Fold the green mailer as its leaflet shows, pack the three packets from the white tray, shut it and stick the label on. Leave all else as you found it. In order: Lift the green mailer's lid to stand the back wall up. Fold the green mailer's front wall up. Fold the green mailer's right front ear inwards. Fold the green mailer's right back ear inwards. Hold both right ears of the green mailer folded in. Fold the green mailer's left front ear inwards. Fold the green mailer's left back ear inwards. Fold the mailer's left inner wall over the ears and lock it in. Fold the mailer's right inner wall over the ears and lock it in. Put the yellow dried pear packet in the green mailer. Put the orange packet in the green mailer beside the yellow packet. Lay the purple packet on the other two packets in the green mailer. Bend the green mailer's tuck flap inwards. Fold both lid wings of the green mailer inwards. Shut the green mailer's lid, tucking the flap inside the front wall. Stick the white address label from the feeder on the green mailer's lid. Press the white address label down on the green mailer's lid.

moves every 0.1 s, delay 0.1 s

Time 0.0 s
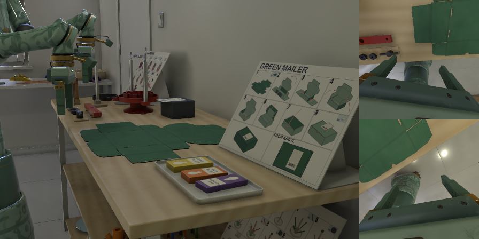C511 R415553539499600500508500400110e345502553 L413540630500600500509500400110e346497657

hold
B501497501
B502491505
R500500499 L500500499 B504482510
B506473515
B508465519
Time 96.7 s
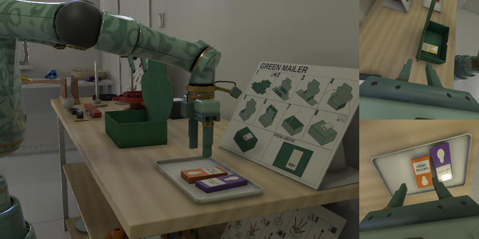C511 R513568481499600501539501408066e453494446 L461530634525576441409498459035e375499667

hold
hold
R491508496500501500497
R484516493500502500500
R485519493e494502491
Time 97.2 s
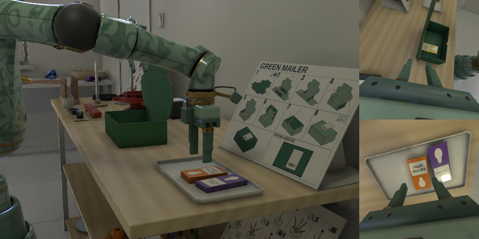C511 R511572479500600500538500407063e452495445 L461530634525576441409498459035e376499667

R491517496
R497510498
hold
hold
R499499500
R499500500
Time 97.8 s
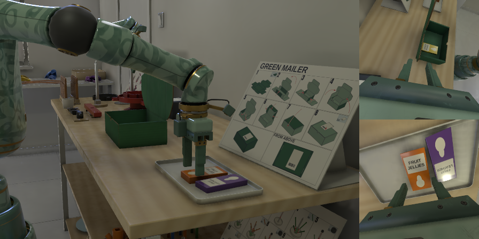C511 R508577478500600500537500407063e450496442 L461530634525576441409498459035e376499667

R499504500
R499507500
R499509500
R499509500
R500505500
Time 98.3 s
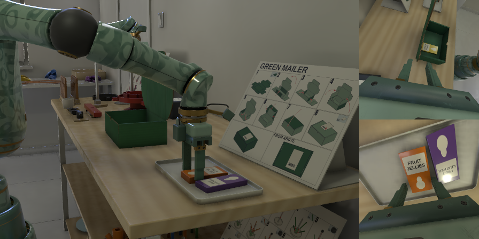C511 R508580478500600500537500407063e451497443 L461530634525576441409498459035e376499667

R500501500
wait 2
R499499500500500500460
R500499500500500500460
R500499500500500500460
R500500500500500500490
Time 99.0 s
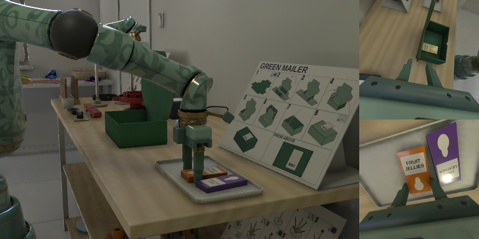C511 R508582478500600500537500407053e451498443 L461530634525576441409498459035e376499667

R499492500500500499490
R499479500500500500490
R492472510
R479475527
R470479541
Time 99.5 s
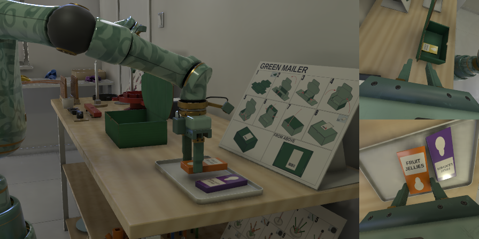C511 R507575479500600500537500407053e450495441 L461530634525576441409498459035e376499667

R466481546500501500500
R464482546
R463483547e508489511
R464482548
R464482548
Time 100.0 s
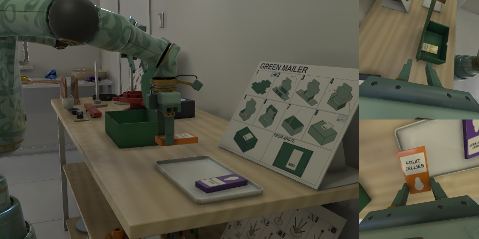C511 R491565500501600500536499407053e451490443 L461530634525576441409498459035e376499667

R468485549
R474490553
R479495557
R482498559
R483499559
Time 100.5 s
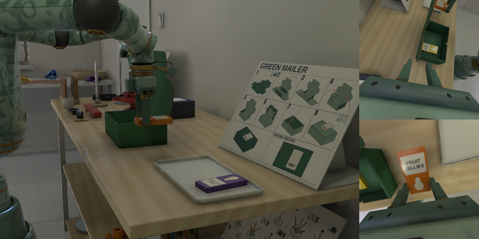C511 R473558530500600499536499407053e460486461 L461530634525576441409498459035e376498667

R483500557
R484502555
R484505554
R486515546
R488529535
